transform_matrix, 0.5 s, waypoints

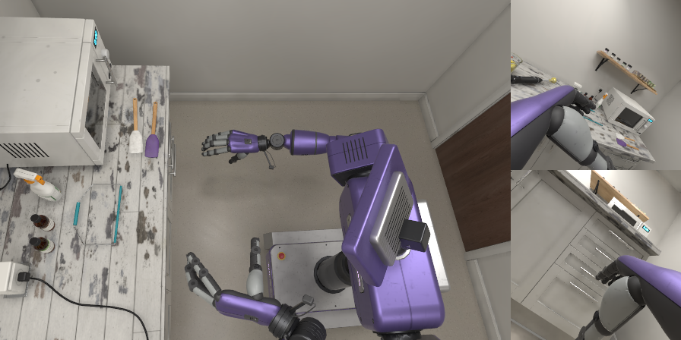R 614 -654 479, 67 0 -74, 74 0 67, 168, tips 26 -19 216, 37 180 219, 7 183 219, -22 184 213, -49 177 182. L 631 -10 1186, 21 -92 -32, -98 -21 -5, 168, tips 26 18 216, 37 -182 218, 7 -183 219, -22 -184 213, -49 -181 180. Camera 669 167 2274, -13 -38 -92, -99 8 11
right matrix: 0.004 0.743 0.669 0.614 1.000 -0.003 -0.003 -0.654 0.000 0.669 -0.743 0.479; gripper: 0.168; thumb: 0.026 -0.019 0.216; index: 0.037 0.180 0.219; middle: 0.007 0.183 0.219; ring: -0.022 0.184 0.213; little: -0.049 0.177 0.182
left matrix: 0.023 -0.977 0.211 0.631 -0.325 -0.207 -0.923 -0.010 0.946 -0.047 -0.322 1.186; gripper: 0.168; thumb: 0.026 0.018 0.216; index: 0.037 -0.182 0.218; middle: 0.007 -0.183 0.219; ring: -0.022 -0.184 0.213; little: -0.049 -0.181 0.180

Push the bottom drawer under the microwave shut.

done
